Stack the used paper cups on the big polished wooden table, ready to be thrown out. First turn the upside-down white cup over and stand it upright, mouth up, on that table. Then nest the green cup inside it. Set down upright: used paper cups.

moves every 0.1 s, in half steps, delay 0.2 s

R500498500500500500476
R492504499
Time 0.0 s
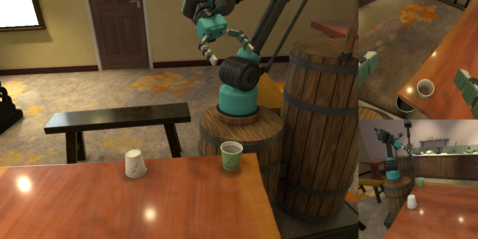C528 R542554450541553425410509457116

R479512497502502501500
R457524494504510502500
R432538491505518502500
R415546488507524503500
R409552487509526504500
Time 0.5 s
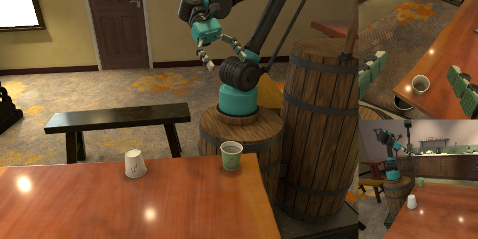C528 R533559449535554424407510464092

R408554489511528505500
R408554489511528505500
R407554486511528505500
R407556486511530505500
R409556487511530505500
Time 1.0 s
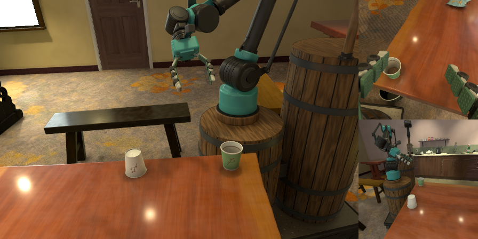C528 R508574445515561422401509488092

R409556487511528505500
R410558485511528505500
R413560484511530505500
R415560483510530507500
R416562482510528507500
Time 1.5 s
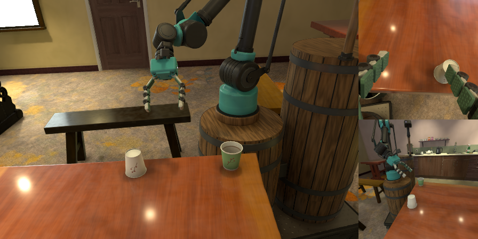C528 R483591441492568427401506515092

R426558484509524504500
R439552485507520503500
R457540487505514502500
R474526490504508502500
R486514496
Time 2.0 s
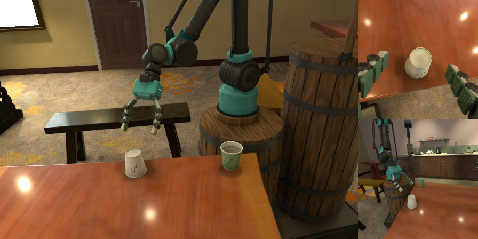C528 R464606437476572435406501535092

R496504498
hold
hold
hold
hold
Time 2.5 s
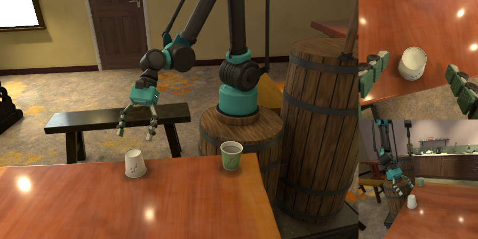C528 R463608436475572436407500536092

hold
R502494501
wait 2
R502500501
R501512494
R500526487
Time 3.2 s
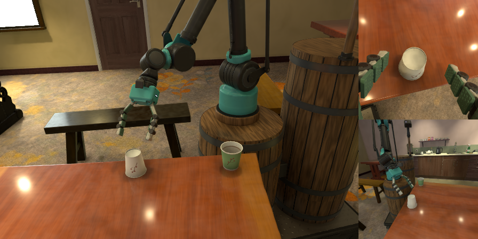C528 R463608436475572436407500536092

R497546479
R496560476
R495558478
R497548483501500498460
R499534488
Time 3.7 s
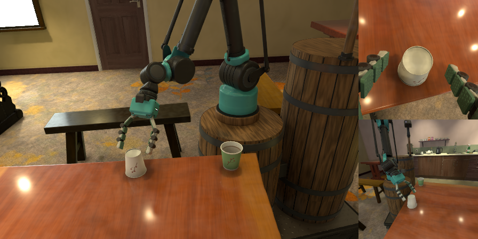C528 R462621430475572436407500536092

R499520493
R499508497
hold
hold
R502496501
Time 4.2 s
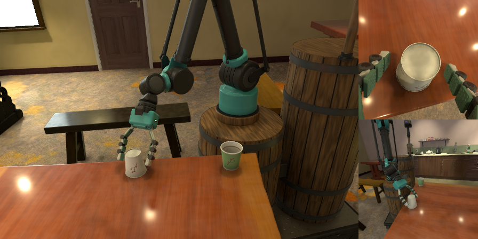C528 R461627429475573436407500536077

hold
hold
hold
hold
hold
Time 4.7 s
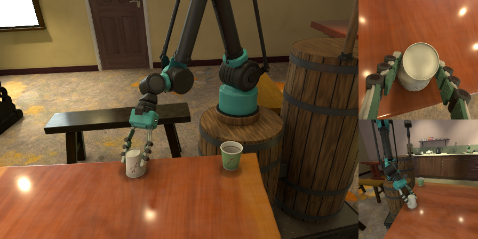C528 R461626429475573436407500536054

R500488500505498502500
R501476498512494503500
R502472496522490505500
R500474496530486507500
R500480491532484508500
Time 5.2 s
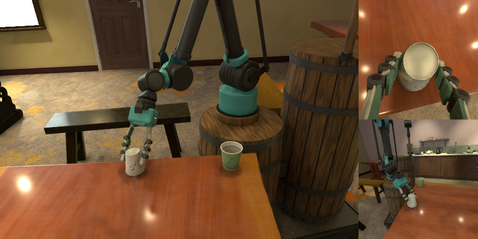C528 R461622428477579444405494530053

R499486488533484509500
R497490488533484509500
R498492486534484507500
R497494483534482507500
R496494480533482509500
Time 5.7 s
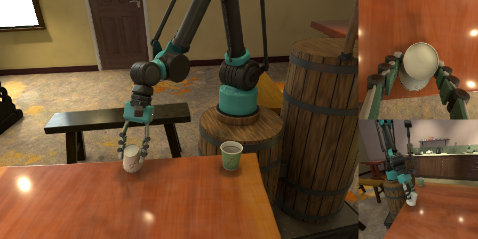C528 R460620425477591465403481513053

R496496480533484509500
R498498481533484509500
R498498481534484507500
R496498480534484507500
R496500480533482509500
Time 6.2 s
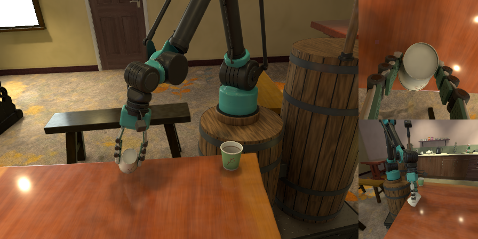C528 R459619420474596492404473490053

R496502480533482509500
R496502480534484507500
R498504481534484507500
R497504483534484507500
R497504483533484509500
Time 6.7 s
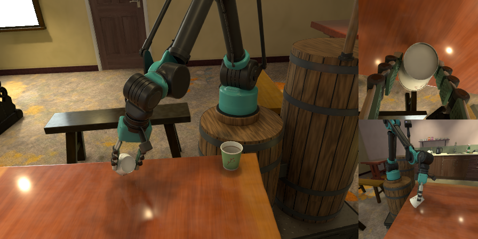C528 R458621414466592518410473466053

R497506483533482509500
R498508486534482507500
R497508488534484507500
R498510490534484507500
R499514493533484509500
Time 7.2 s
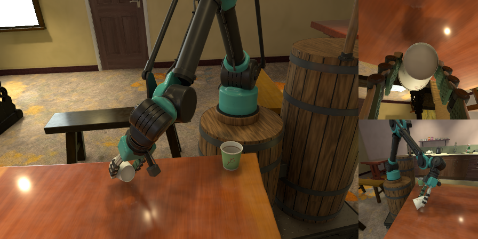C528 R457623409455580539419482444053

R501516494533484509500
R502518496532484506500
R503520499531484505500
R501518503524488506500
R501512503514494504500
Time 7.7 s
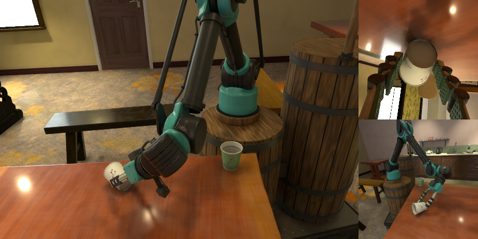C528 R457629407442560554431498428053

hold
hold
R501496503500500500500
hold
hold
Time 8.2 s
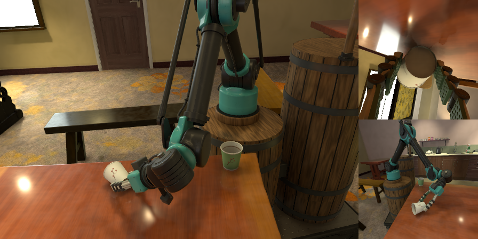C528 R457630408440557556432500427052

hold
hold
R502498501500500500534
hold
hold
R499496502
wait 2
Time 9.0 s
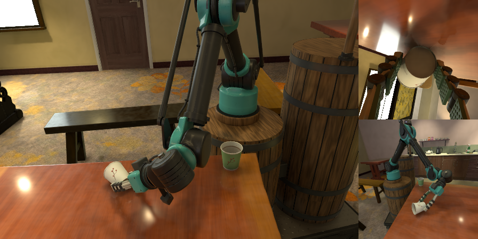C528 R457630407440557556432500427052

hold
hold
hold
hold
hold
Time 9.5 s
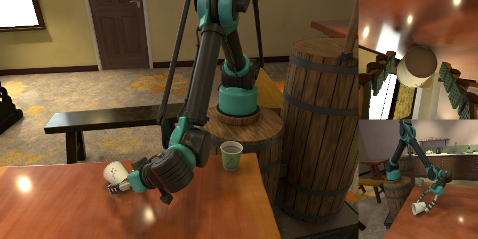C528 R457630407440557556432500427086

hold
R501496503494500495500
R500494504488500488500
R498490505480502482500
R496490505475502478500
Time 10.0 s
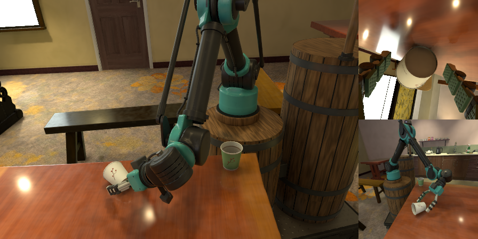C528 R456630408442562554432500427086

R495490506474500475500
R497490507472500474500
R497490507472502474500
R497492507472502474500
R495494506472500474500
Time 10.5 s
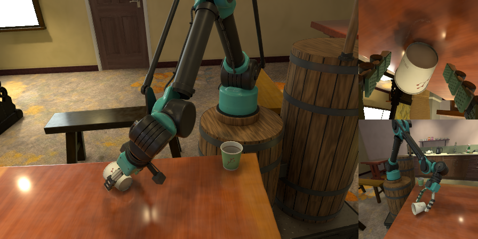C528 R455628409460584537430499428086

R494494508472500474500
R494494508474502475500
R497494507474502475500
R497496507472502474500
R497496507472500474500
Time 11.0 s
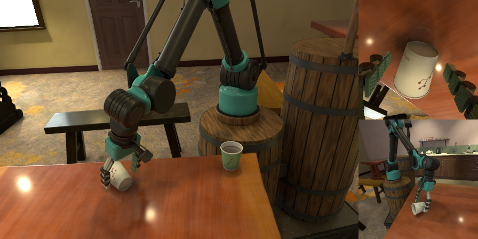C528 R454627410483597515429498430086

R497496507472500474500
R496498505472502474500
R496500505474502475500
R498500505474502475500
R498500505472502474500
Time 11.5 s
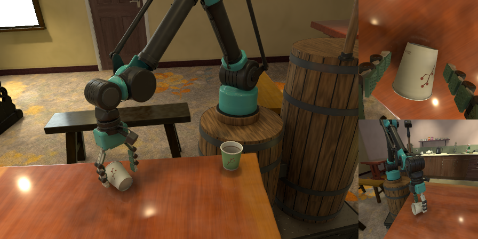C528 R452627411507599490428498431086

R498500505473500472500
R498500505475500473500
R498500504474502475500
R500500504474502475500
R498500504474500475466
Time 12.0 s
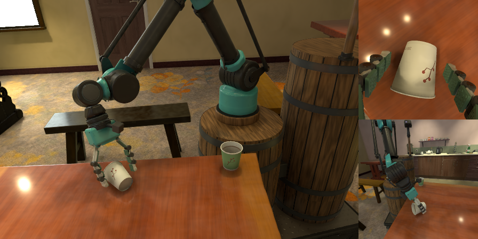C528 R452628412530589466426499432086

R499500502480500480500
R501498503486500487500
R502498501493500492500
R502498501
hold
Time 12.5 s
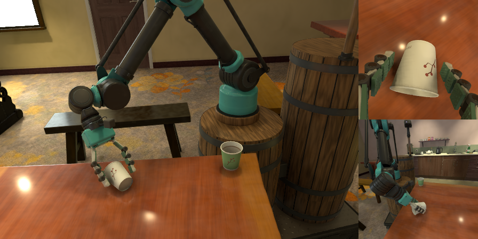C528 R451628413543576452426500433065

hold
hold
hold
hold
hold
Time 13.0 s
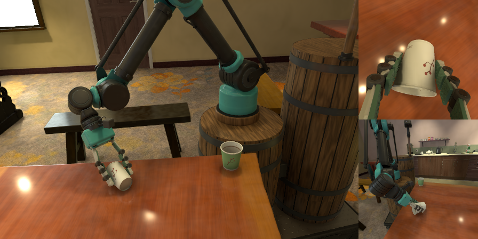C528 R451628413544576452426500433053

hold
hold
R502498501500500500497
R503498499500500500496
R503498499500500500509
R502498501
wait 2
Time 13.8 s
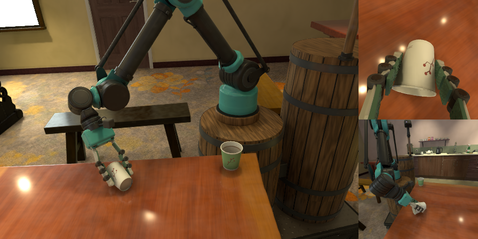C528 R451628413544576452426500433051

hold
hold
hold
R502488501503500503500
R504478500507500508500
R508472497515498516500
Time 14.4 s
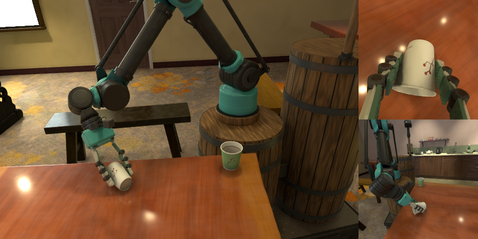C528 R451628413543577453426500433052

R511474494521498523500
R519480493523498526500
R524486491525498527500
R529490489525496527500
R534492489525496527500
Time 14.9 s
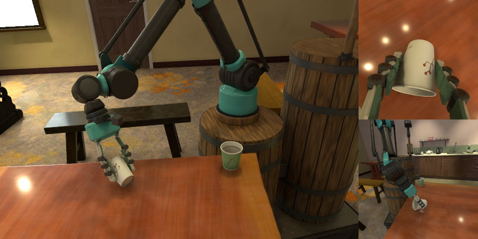C528 R455623411527591470428499431052

R534492487525498527500
R537494486525498527500
R538496484525496527500
R538496484525496527500
R535496485525498527500
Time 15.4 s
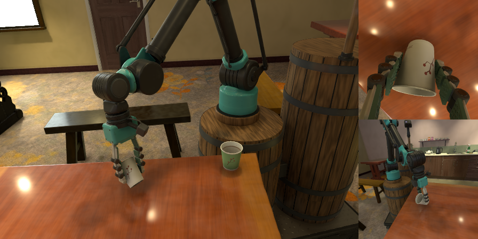C528 R465622406501600496431497428052

R537498486523498526500
R537500486524496524500
R534500487526496525500
R533502486525498527500
R531504490525498527500
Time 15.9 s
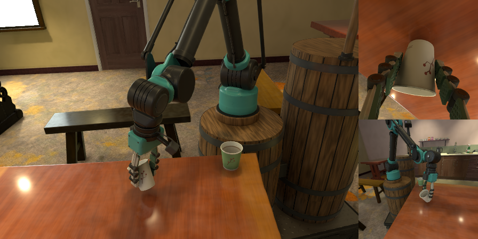C528 R474622403478596516433498426052

R524508491526496525500
R518510495526496525500
R512514497524498524500
R509518500521498523500
R504518500515498516500
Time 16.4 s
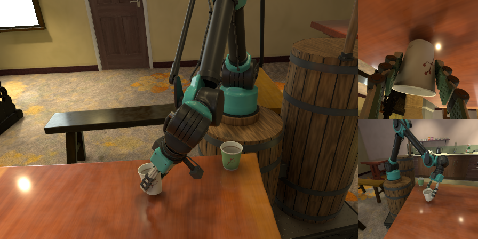C528 R480625400455582536436499423052

R502512501507500508540
R501506503504500502540
R501500503502500501540
R501498503500500500540
R501498503498500499540
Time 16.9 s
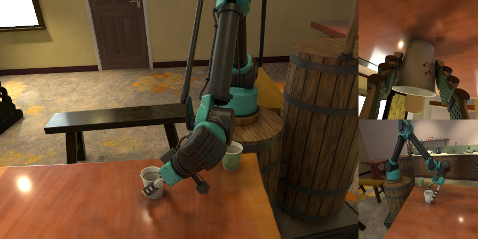C528 R480629400449575542437500423053

R499498502498500499538
hold
hold
R502496501
hold
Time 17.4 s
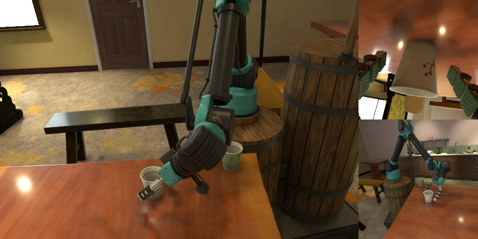C528 R480629400449575542437500423098

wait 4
R498496504
hold
hold
hold
R504482502498502499500
R504466500494504495500
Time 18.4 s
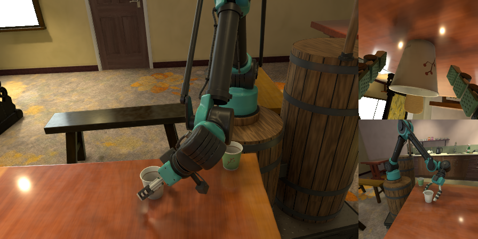C528 R480629400449575542437500423098

R509452500484506491500
R515444500475510487500
R524442506471512482500
R531446514469514481500
R538454522468514483500
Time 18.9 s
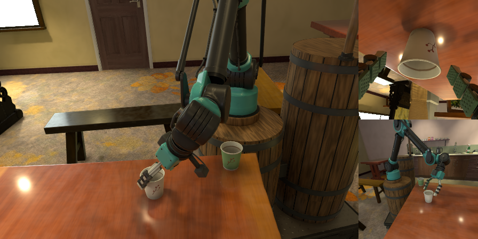C528 R483617400460586532431494428098

R547462528468512483500
R549472531468512483500
R550478534469514481500
R552482535469514481500
R554486536469514481500
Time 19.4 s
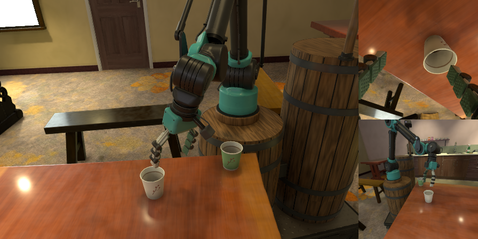C528 R495608407478597509420487441098

R553490537469514481500
R553492537469512481500
R553492537469512481500
R553494537469514481500
R553498537469514481500
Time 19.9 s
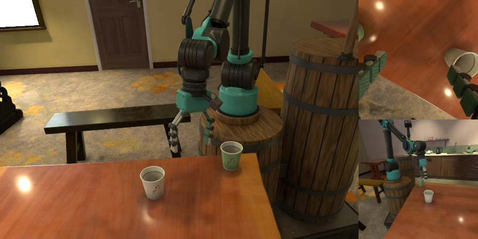C528 R511605418496598479411487457098

R553498537469512481500
R554498536469512481500
R554500536469514481500
R553502537469514481500
R551502537470512484500
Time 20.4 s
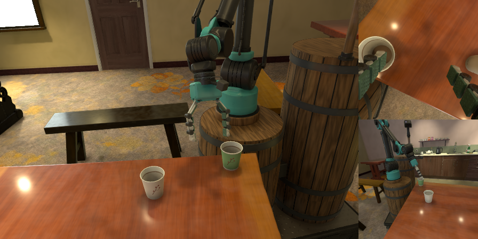C528 R526606428507587451404493472098

R550504534472512485500
R546504530476510485500
R538504524483506490500
R527504517492502494500
R514502508
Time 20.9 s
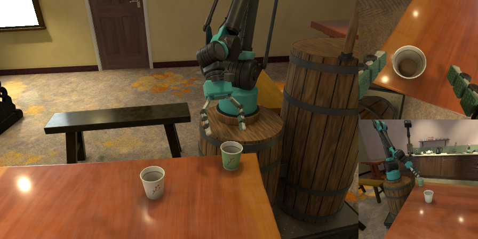C528 R536607435512574434402499482098

R503500503500500500500
R500498500
hold
hold
hold
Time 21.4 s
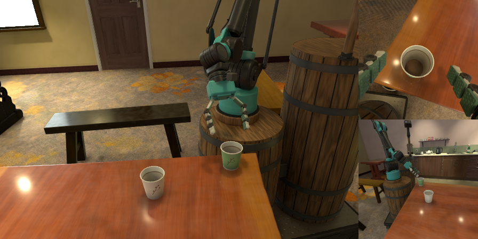C528 R538607436512573433402500482098

hold
R501500498
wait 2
R502498501
hold
R501502498
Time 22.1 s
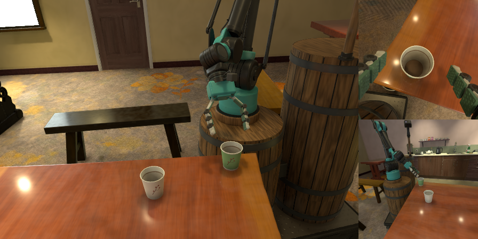C528 R538607436512573433402500482098

R501510494
R502524486
R503536479
R502538477
R502534481
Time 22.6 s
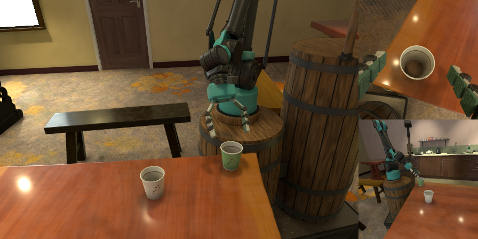C528 R538611434512573433402500482098

R501526487500500500466
R501518492
R502508496
hold
hold
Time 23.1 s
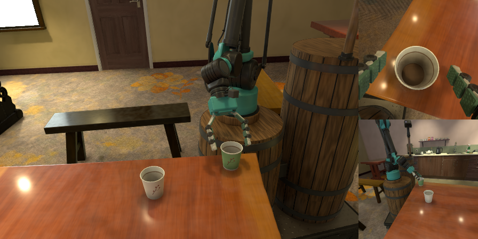C528 R539619430512573432402500482098

hold
R500500500
hold
hold
hold
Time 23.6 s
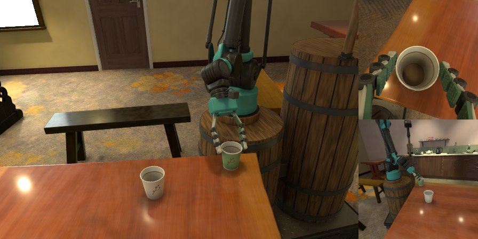C528 R539619430512573432402500482067

hold
R499484497
R494466495
R475446488500504500500
R453434477500508500500
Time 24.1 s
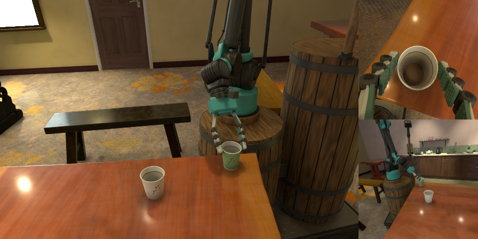C528 R538617429512573433402500482064

R436434467500512500500
R421444457500514500500
R414456452499512502500
R410464450497512501500
R406470451497514501500
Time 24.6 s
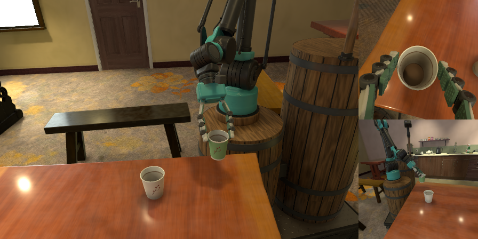C528 R522602421507574433400501491064

R406476451499514502500
R408482451499514502500
R410488452499514502500
R419492456500512500500
R433494463500508500500
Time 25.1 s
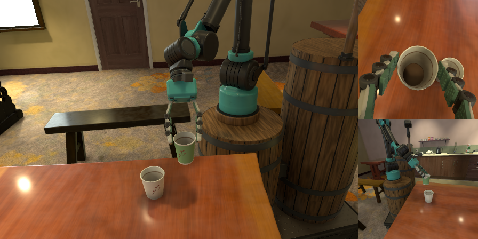C528 R497596408499573432400500502064

R453496477499506502500
R471496487
R487496494
hold
hold
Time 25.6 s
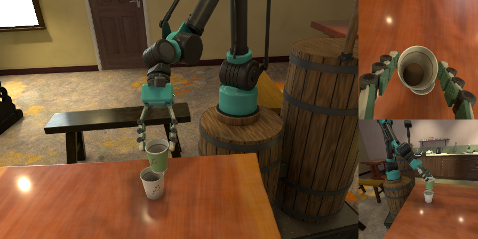C528 R483595400495573432400500508064

hold
hold
hold
R504496502
hold
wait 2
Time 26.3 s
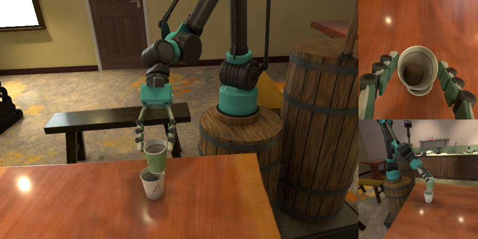C528 R483595400494573432400500508064

R489502506
R478508510
R478528510
R483548508
R491554505
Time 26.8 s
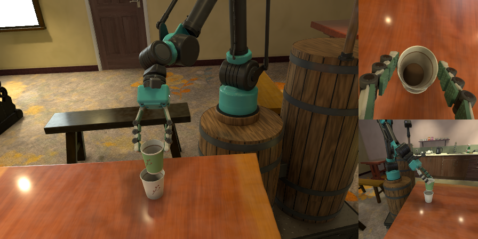C528 R480598402495573432400500508064

R498552504
R501544503
R500534500
R502522501
R502512501500500500534
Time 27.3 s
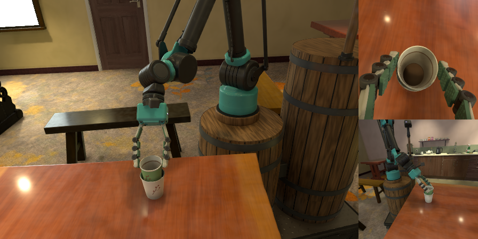C528 R478611402494573432400500508064

R502504501
hold
hold
hold
hold
